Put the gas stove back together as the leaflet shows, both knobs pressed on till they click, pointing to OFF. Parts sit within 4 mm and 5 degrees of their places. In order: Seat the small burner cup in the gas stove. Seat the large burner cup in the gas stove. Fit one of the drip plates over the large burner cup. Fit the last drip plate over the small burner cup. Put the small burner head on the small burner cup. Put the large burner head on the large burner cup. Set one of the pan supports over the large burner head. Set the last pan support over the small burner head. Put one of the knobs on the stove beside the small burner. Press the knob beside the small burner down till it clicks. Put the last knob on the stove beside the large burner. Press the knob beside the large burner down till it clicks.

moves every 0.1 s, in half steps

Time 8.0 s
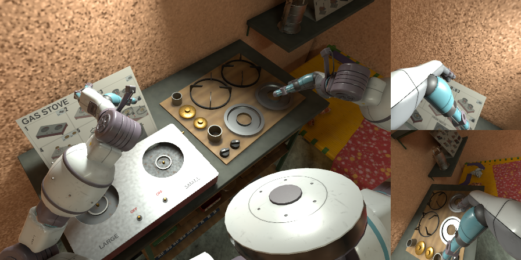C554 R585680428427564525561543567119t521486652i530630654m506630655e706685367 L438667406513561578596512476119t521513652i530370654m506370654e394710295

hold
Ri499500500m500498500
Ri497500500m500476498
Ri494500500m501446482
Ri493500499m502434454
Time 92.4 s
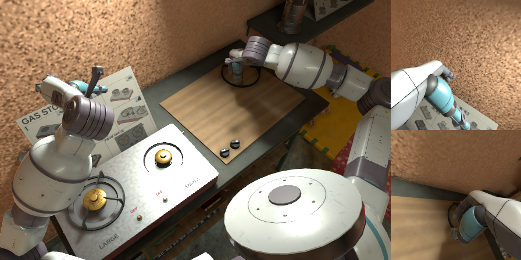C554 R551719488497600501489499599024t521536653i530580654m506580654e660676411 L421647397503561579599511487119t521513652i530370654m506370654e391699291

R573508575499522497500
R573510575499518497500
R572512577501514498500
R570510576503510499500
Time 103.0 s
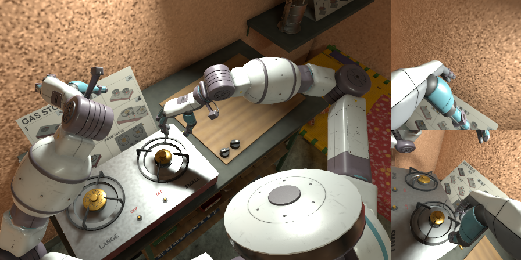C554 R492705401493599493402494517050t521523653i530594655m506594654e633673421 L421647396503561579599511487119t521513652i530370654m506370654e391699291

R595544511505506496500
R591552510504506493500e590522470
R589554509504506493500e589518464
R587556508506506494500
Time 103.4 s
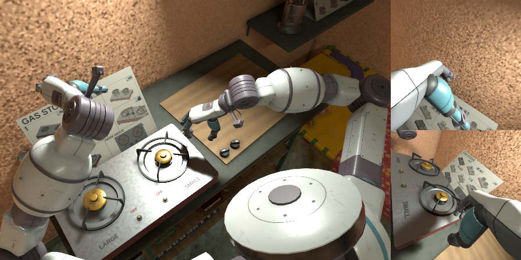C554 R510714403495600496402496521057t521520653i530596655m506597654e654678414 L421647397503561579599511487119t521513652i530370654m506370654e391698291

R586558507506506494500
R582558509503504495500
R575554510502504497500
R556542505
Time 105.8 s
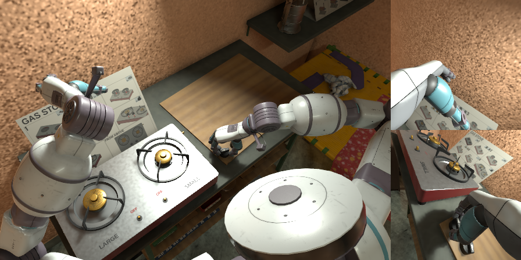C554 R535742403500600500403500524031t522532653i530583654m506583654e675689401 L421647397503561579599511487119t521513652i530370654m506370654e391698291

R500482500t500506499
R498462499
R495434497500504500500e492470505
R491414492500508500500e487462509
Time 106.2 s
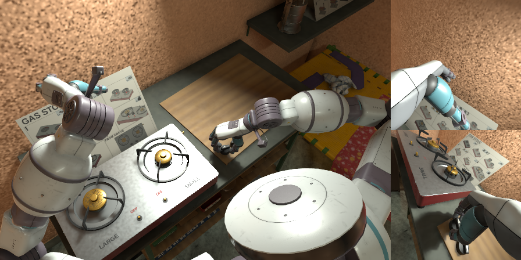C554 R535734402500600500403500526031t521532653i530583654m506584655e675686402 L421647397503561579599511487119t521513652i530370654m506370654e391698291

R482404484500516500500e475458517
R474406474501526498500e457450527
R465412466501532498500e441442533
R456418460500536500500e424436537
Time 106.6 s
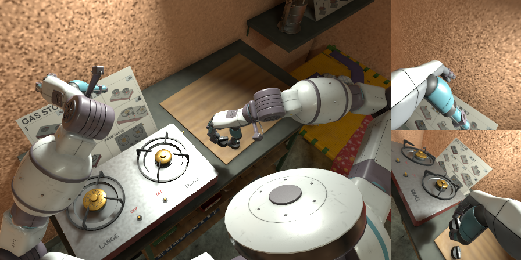C554 R531715398500600501408500539031t521532653i530583654m506584655e666675407 L421646397503561579599511487119t521513652i530370654m506370654e391698291

R452428453500536500500e409434539
R446436447500536500500e394426537
R441446441500536500500e382416532
R437452439501536498500
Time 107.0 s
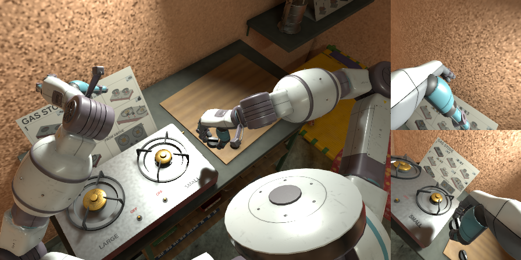C554 R518699385499600500424500565031t521532653i530583654m506584655e644659415 L421647397503561579599511487119t521513652i530370654m506370654e391698291

R435458435501536498500
R434466432500536500500e357414501
R431472433500536500500e357412487
R430478432500536500500e352416475
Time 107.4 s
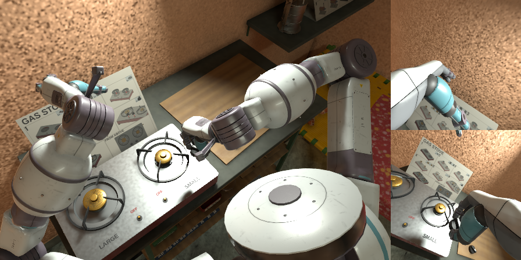C554 R506692373499600500442500582031t521532653i530583654m506584655e614640415 L421647397503561579599511487119t521513652i530370654m506370654e391698291

R430490432500536500500e351430467
R431502430500536500500e353440459
R434524432500536500500e355458455
R439544440502536501500e364472453
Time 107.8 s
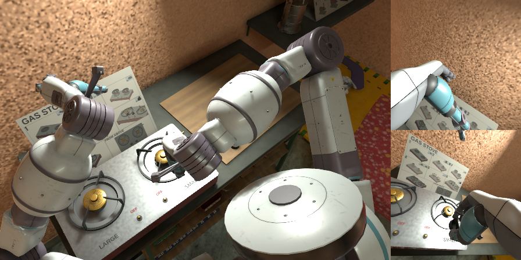C554 R490691357500600499467500594031t521532653i530583654m506584655e582627407 L421646397503561579599511488119t521513652i530370654m506370654e391698291

R452566453502534501500
R466582464502530501500
R479592477500522500500
R489590488499514502500e443536497
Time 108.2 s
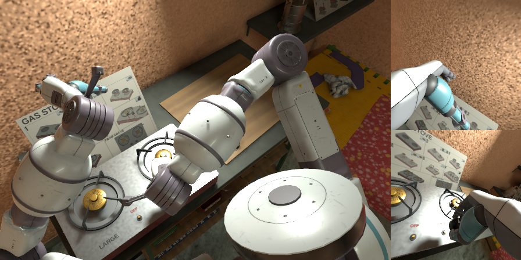C554 R481706347499600500491499600031t521532653i530583654m506584655e558629401 L421647396503561579599511488119t521513652i530370654m506370654e391698291

R497570498499506502500e467528500
R500546500
R501522498500500500500
hold
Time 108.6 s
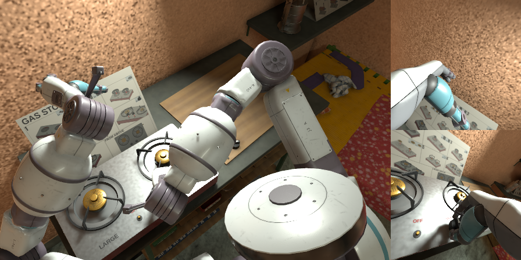C554 R480720347499600500495500600031t521532653i530583654m506584655e553634401 L421647397503561579599511487119t521513652i530370654m506370654e391698291

Rm500496499
hold
hold
R498502499502500494500
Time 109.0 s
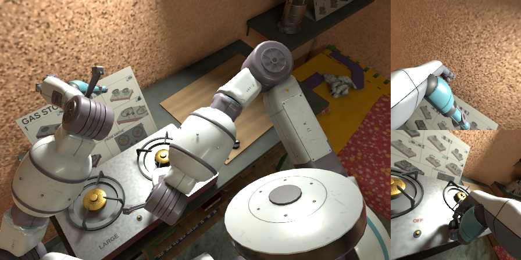C554 R480720347500600500495500600031t521532653i530583654m506583654e553634401 L421646397503561579599511487119t521513652i530370654m506370654e391698291

R494506498502500489500
R494508498503500492500
R498510499
R500510500
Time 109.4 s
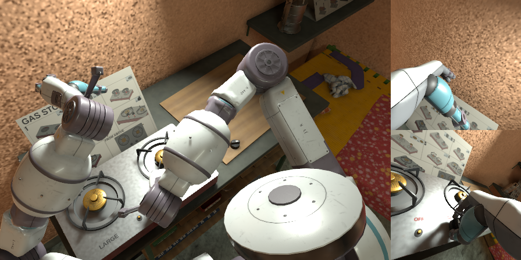C554 R479722346504600502495499600031t521532653i530583654m506583654e550634399 L421647397503561579599511487119t521513652i530370654m506370654e391698290

R502512501
R500512500
R500510500
R500506500
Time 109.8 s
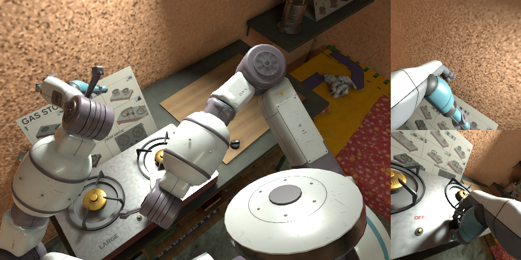C554 R479724346504600501495499600031t521532653i530583654m506583654e549636400 L421647397503561579599511487119t521513652i530370654m506370654e391698291

R500504500
R500506500
R500508500
R500500500
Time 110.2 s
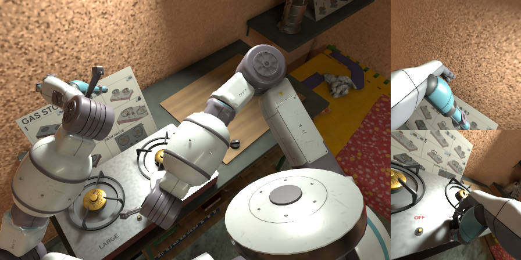C554 R479725346504600502495499600031t521532653i530583654m506583654e548636400 L421646397503561579599511487119t521513652i530370654m506370654e391698291

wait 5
R500502500t501504499i500498500m500498499
Rt500501500i500499500m500499500
Rt500499500i500501500m500501500
hold
Rt500499500i500501500m500501500
Rt500499500i500501500m500501500
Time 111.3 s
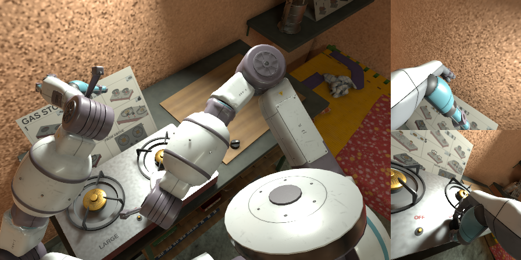C554 R479725346504600502495499600034t521530653i530584654m505584654e549636400 L421646397503561579599511487119t521513652i530370654m506370654e391698291

R500496500t500497500i500503500m500504500
R500486500t500493500i500507500m500509500
R500464500t500490500i500511500m500511500
R499450497t500489500i500512500m500511500
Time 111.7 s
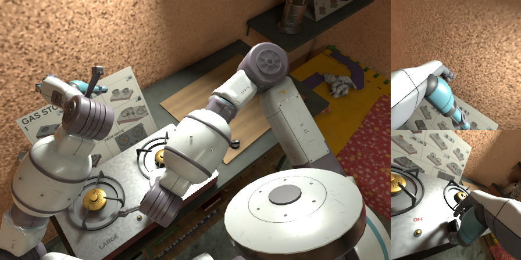C554 R479719346504600502495499600051t521522653i530593654m505594655e550634400 L421647397503561579599511487119t521513652i530370654m506370654e391698291

R508464479499500502500t500493500
R517486461497500505500
R520498454498500506500
R519500460498500506500
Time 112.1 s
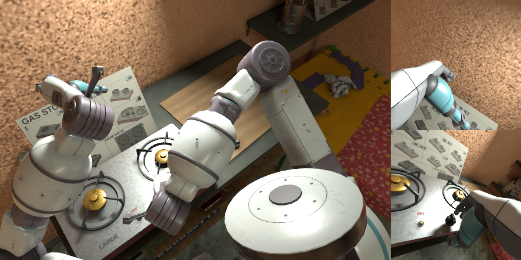C554 R482716339501600500495500600062t521517653i530599654m505599655e550631398 L421647397503561579599511487119t521513652i530370654m506370654e391698290

R512500474
hold
hold
hold
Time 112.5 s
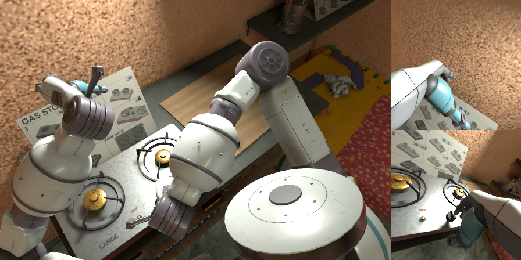C554 R483716336499600500495500600062t521517653i530599654m505599655e549631397 L421647397503561579599511487119t521513652i530370654m506370654e391698291

R500502500e503494499
R501506498
R502508497
R501510498
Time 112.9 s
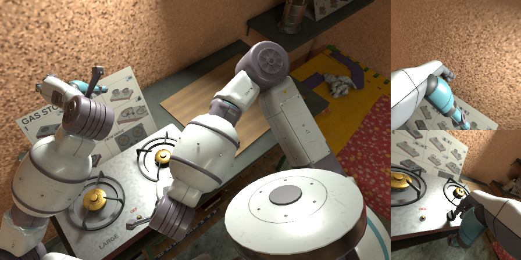C554 R484717336499600500495500600062t521517653i530599654m505599655e548631397 L421646396503561579599511487119t521513652i530370654m506370654e391698290

R500512500
R500516500
R501520498i499501501
R500524500496500500500
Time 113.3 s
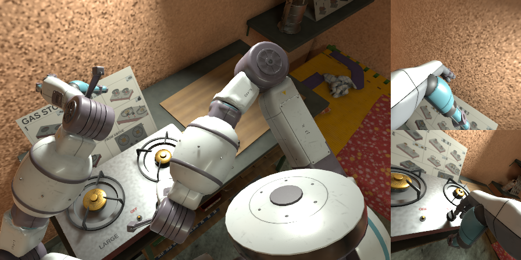C554 R484718336498600502495498600062t521517653i530599654m505599655e547631396 L421646396503561579599511487119t521513652i530370654m506370654e391698290

R500528500
R500530500i500500502
R500534500
R498502503498500499500
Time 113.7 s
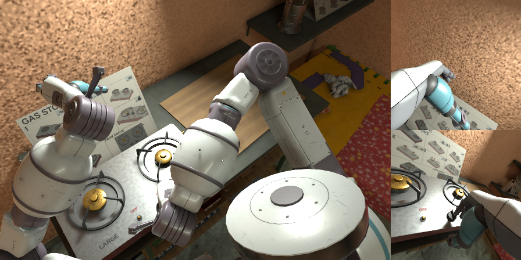C554 R484718336496600504495495600062t521517653i529599655m505599655e547630395 L421646396503561579599511487119t521513652i530370654m506370654e391698290

hold
hold
Ri501500499
hold
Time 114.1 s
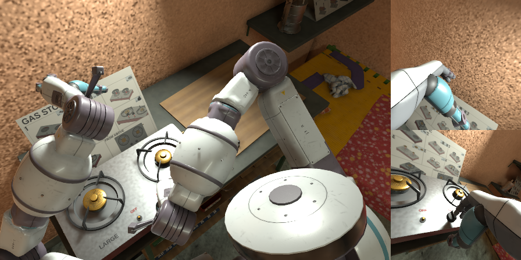C554 R483718336496600504495496600062t521517653i530599655m505599655e547630395 L421646397503561579599511487119t521513652i530370654m506370654e391698291

hold
R500496500t500504500i500496500m500496500
R498490503t500505500i500495500m500495500
R492492521497500498500t500505500i500495500m500495500
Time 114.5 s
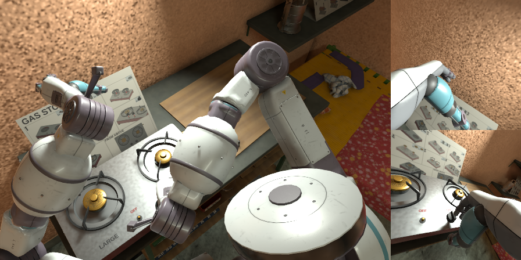C554 R483717337497600503495497600055t521520653i530596655m505595654e548630396 L421646397503561579599511487119t521513652i530370654m506370654e391698291

R485496538495500497500t500504500i500495500m500495500
R483500546492500497500t500504500i500495500m500495500
R484506544494500498500i500495500m500495500
R491534525t500504500i500495500m500495500
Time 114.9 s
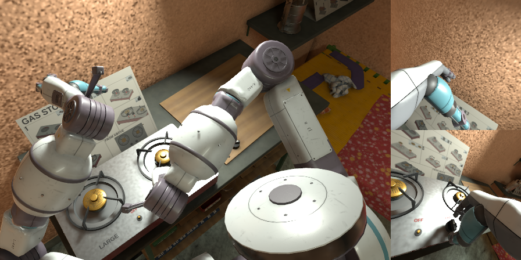C554 R480718346499600498496502600045t521524653i530590655m505589654e553634401 L421647397503561579599511487119t521513652i530370654m506370654e391698291

R496556507t500504500i500495500m500495500e486526508
R499542497t500504500i500495500m500495500e485518502
Rt500504500i500495500m500495500e496502500
R501502498t500504500i499500500m501500500
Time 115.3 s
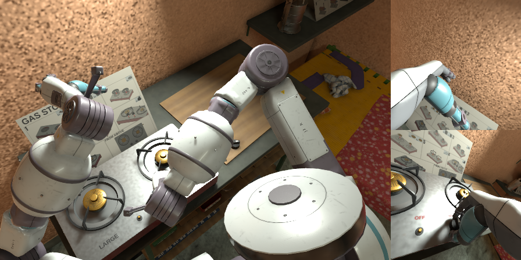C554 R479725346499600499496501600035t521529653i530585655m505584655e551638402 L421647397503561579599511487119t521513652i530370654m506370654e391698290

R501502498t500504500i500501500
Rt500504500i500501500m500501500
Rt500504500
R500498500t500504500
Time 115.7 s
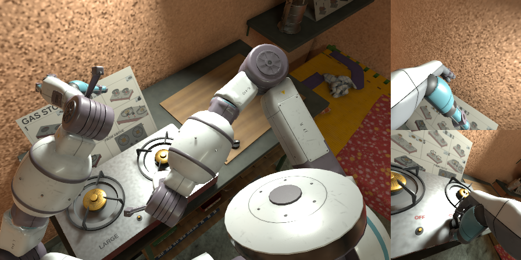C554 R479725346499600499495501600033t521533653i530586655m506586655e551637402 L421646397503561579599511487119t521513652i530370654m506370654e391698290

R500496500t500502499i500497499m500498499
R500496500t500506499i500494499m500496499
Rt501510497i500491498m500495498
Rt501511497
Rt501511497
Rt500508498i500494499m500497499
R500498500t500503500i500498500m500499500
R500500500t500499500i500501500m500501500
hold
Rt500499500i500501500m500501500
Rt500499500i500501500m500501500
R500498500t500497500i500503500m500504500
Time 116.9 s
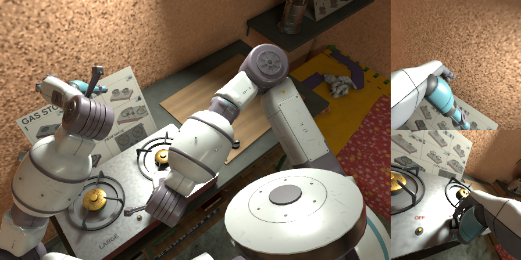C554 R479725346499600498495501600034t522532653i530586655m505586654e551637402 L421646397503561579599511487119t521513652i530370654m506370654e391698290

R500494500t500493500i500506500m500507500
R500486500t500490500i500509500m500509500
R500472500t500490500m501507500
R502456501
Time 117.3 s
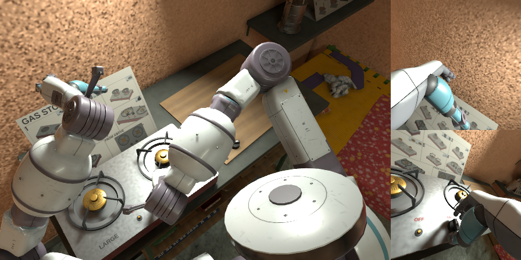C554 R479721346499600498495502600052t521522653i530595655m505595654e553636402 L421647397503561579599511487119t521513652i530370654m506370654e391698290

R510440511500502500500i499502500
R522432521500504500500
R544444542500512500500
R566462561501518498500e586480522
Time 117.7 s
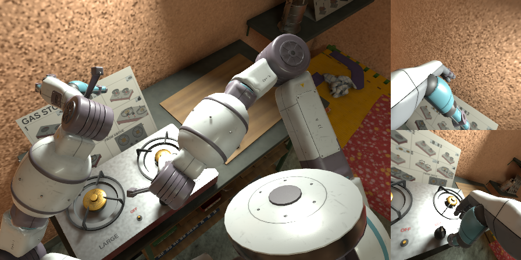C554 R485708351499600499500501600057t521519653i530597655m506596654e563630404 L421646396503561579599511487119t521513652i530370654m506370654e391698290

R578484571501520498500e596492528
R581500573500522500500e596506528
R580512575501524498500e595514530
R579518574501522498500e593520526
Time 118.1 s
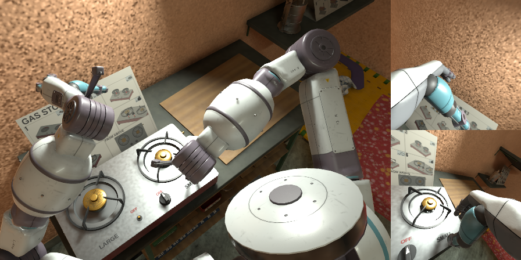C554 R502707367498600499516501599057t521519653i530597655m506597654e585631410 L421646397503561579599511487119t521513652i530370654m506370654e391698290

R578524571501522498500e592524523
R578528571501524498500e590528519
R578530571501524498500e589534516
R576530570501522498500e590534512
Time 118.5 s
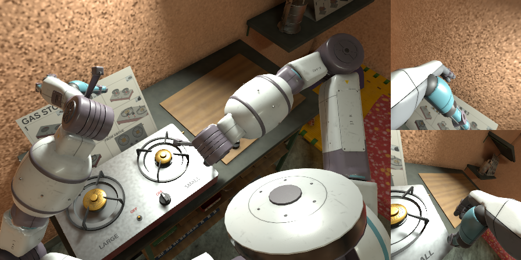C554 R521714385499600499535501594057t521519653i530597655m506597654e606637415 L421646397503561579599511487119t521513652i530370654m506370654e391698290

R576530570501522498500e593532507
R576532570501522498500e589536502
R575534569503522499500e588538499
R574536571503520499500e584540494
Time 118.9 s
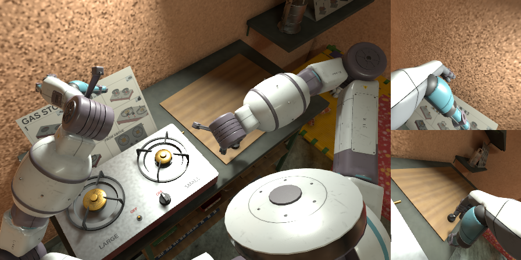C554 R538721400498600500550501587057t521519653i530597655m506597654e627646416 L421647397503561579599511487119t521513652i530370654m506370654e391698290

R569540567501516498500e578542493
R559542559501510498500e569540492
R535542541503506499500e540532497
R512538522
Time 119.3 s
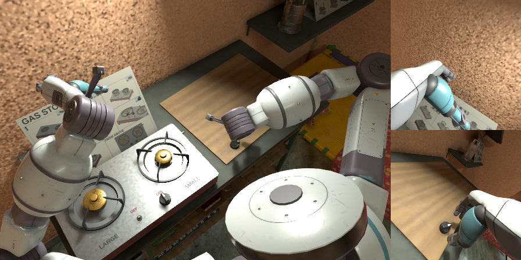C554 R548729411499600500556501583057t521519653i530597655m506597654e642654414 L421646397503561579599511487119t521513652i530370654m506370654e391698290

R498522506
hold
hold
hold
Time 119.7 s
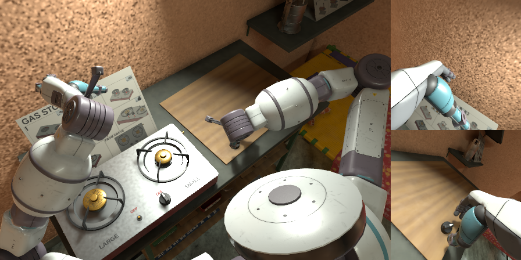C554 R548732412499600501556500583057t521519653i530597655m506597654e641656415 L421646397503561579599511487119t521513652i530370654m506370654e391698291

R498510503t500502500i500498500m500498500
R492524505t500506500i500495500m500495500
R488538507i500494500
R487542509i500494500m500495500
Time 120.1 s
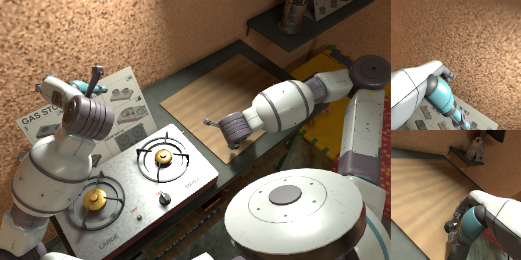C554 R547738413499600501556500583047t522524653i529591655m506592654e639658416 L421647397503561579599511487119t521513652i530370654m506370654e391698291

R488536507t500504500i500494500m500495500
R492526505i500494500m500495500
Rt500504500i500494500m500495500
R500504500t500504500i500494500m500495500
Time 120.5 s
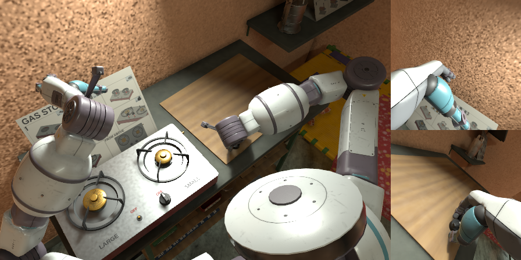C554 R545742414499600501556500583038t522528653i529585655m506586654e637661418 L421646396503561579599511487119t521513652i530370654m506370654e391698291

Rt500504500i500494500m500495500e500498500
Rt500504500i500493500m500495500
Rt500501500i500493499m500499500
Rt500502500i500497499
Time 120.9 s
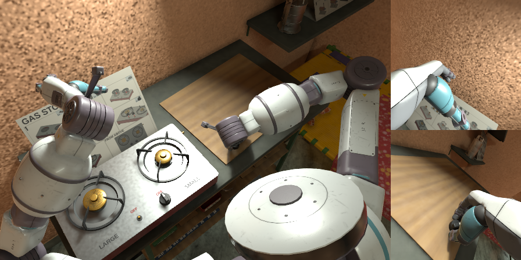C554 R545742414499600501556499583032t522529654i529581655m506582655e637660418 L421646396503561579599511487119t521513652i530370654m506370654e391698290

Rt500505499i500496498m500499499
Rt500507499i500496499m500498499
R500502500i500495499m500497499
R500486500500500500500
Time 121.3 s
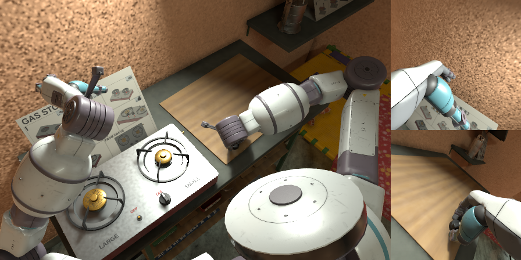C554 R545742414499600501556500583031t521530653i530580655m506582654e637661418 L421646396503561579599511487119t521513652i530370654m506370654e391698290

R498464499
R494436494500496500500e506460487
R487416487500490500500t500505499i500497499m500499500
R475414477500480500500
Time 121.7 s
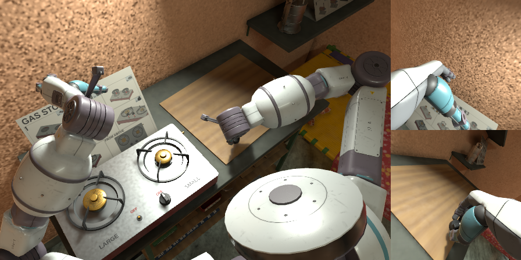C554 R543727412498600501552500586031t521530653i530580655m506582654e638654415 L421646397503561579599511487119t521513652i530370654m506370654e391698291

R468424468498470499500
R463440465500466500500t501506499m500498499
R462454464500464500500i500496499e488468492
R460466463500464500500t501507499e484474495
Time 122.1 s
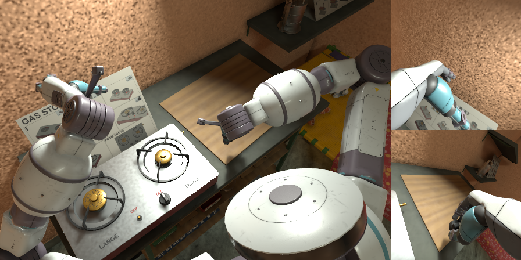C554 R536715405499600501531500595031t522530653i530580655m506582654e636646413 L421646397503561579599511487119t521513652i530370654m506370654e391698290

R459470460500464500500e483478496
R456476458499464502500e481482497
R456480458499466502500
R454484457499466502500
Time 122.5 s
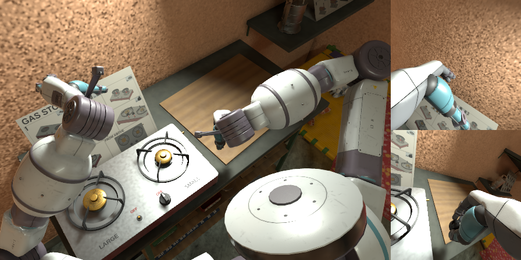C554 R527710396499600501504499600031t522530653i530580655m506582654e631642413 L421647397503561579599511487119t521513652i530370654m506370654e391698291

R452486456499464502500
R454490454499464502500
R455492455498464499500e470490502
R455494455498464499500e470492502
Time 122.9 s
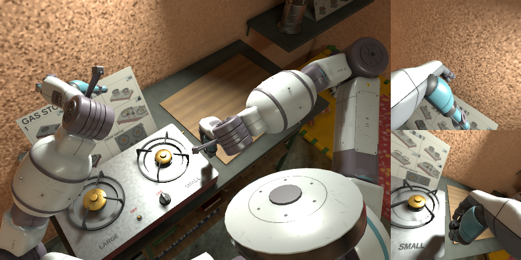C554 R515707384500600501474499596031t522530653i530580655m506582654e624639414 L421646397503561579599511487119t521513652i530370654m506370654e391698290

R452496455499464502500e468516513
R451500454499464502500e462536523
R452502456499466502500e459530519
R452504455499466502500e464518512
